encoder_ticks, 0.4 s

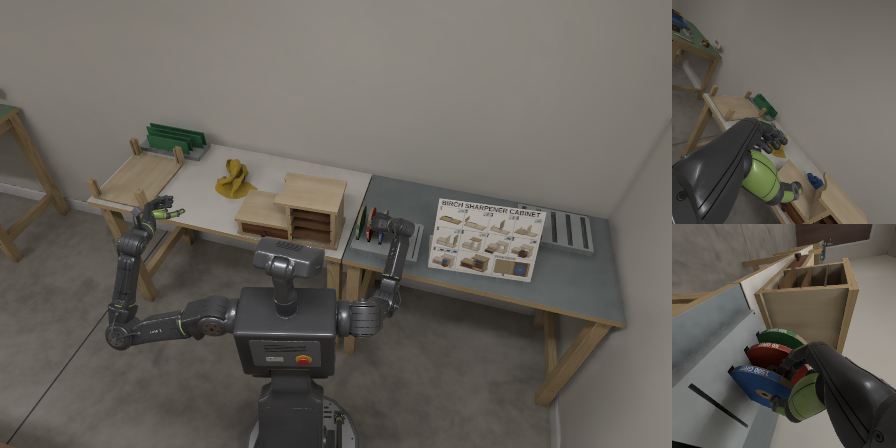R joints 40 17 12 81 -137 82 82, 644 -329 124, 68 -20 -71, 28 96 -1, 30, tips 15 24 125, 24 69 125, 6 69 125, -10 40 67, -21 39 60. L joints -7 69 62 123 83 -69 90, 400 408 459, 67 -69 -26, -72 -70 -1, 60, tips 15 -10 124, 21 -85 126, 4 -84 126, -13 -85 122, -28 -87 109. Torso joints 460. Base. Camera -720 -139 1528, 70 0 -71, 2 -100 1
2502,2240,2190,2972,493,2976,2980,30,15,24,125,24,69,125,6,69,125,-10,40,67,-21,39,60,1964,2832,2758,3444,2996,1258,3072,60,15,-10,124,21,-85,126,4,-84,126,-13,-85,122,-28,-87,109,460,0,0,2048

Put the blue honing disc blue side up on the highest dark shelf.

2511,2239,2185,2930,494,2950,2959,30,15,24,124,24,69,125,6,70,125,-10,40,67,-21,39,60,1963,2833,2755,3442,2995,1260,3072,60,15,-10,124,21,-85,126,4,-85,126,-13,-85,122,-28,-87,109,460,0,0,2048
